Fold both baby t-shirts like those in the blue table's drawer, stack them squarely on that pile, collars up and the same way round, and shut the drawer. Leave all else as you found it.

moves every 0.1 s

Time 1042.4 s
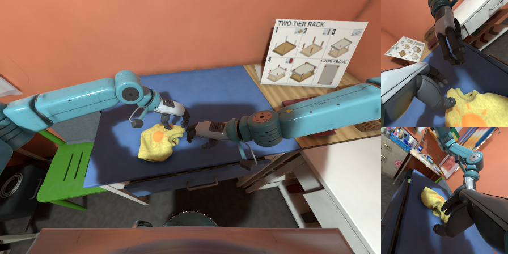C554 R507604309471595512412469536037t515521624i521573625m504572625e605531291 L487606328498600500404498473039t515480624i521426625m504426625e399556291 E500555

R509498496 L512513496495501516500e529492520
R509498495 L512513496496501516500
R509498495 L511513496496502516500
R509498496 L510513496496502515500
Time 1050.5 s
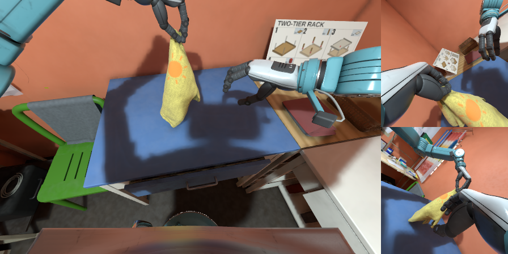C554 R530561323458587527427450547038t515520624i521574625m504573626e623506261 L492540356523597512414526456000t519452622i523444626m504449623e409530300 E500555

R502486509501502502500e506511497 L506485507501498498500
R503482511502502502500e510522497 L508481509501498498500
R505480511502501503500 L509479510501498498500
R506477513502501503500 L511474511502498498500
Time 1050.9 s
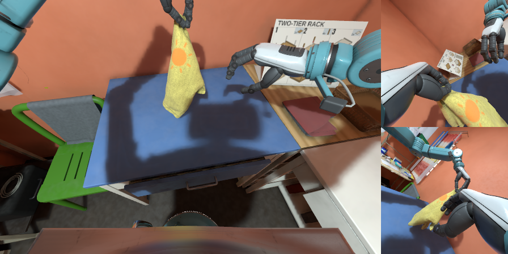C554 R531554326457585529429448547038t515520624i521574625m504573626e626512259 L495533359525596513416528454000t519452622i523444626m504449623e413526302 E500555

R505476515502502504500e505515500 L512471512502497497500
R503482511502502503500e503512501 L509478510
Re502506500
hold
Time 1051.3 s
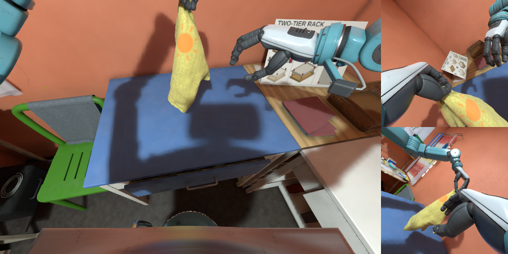C554 R532548331454583532432444548038t515520624i521574625m504573626e627517260 L499525363527595515417531453000t519452622i523444626m504449623e419521303 E500555

R500499500
hold
L500500500
hold
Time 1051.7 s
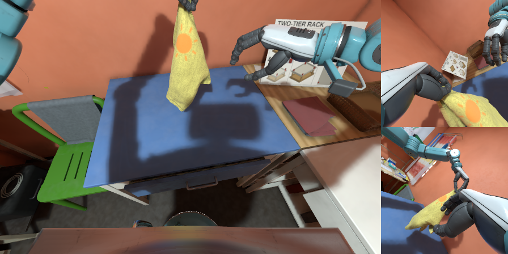C554 R533547331454583532432444548038t515520624i521574625m504573626e627517260 L499525363527595515417531453000t519452622i523444626m504449623e419521303 E500555

hold
hold
hold
hold
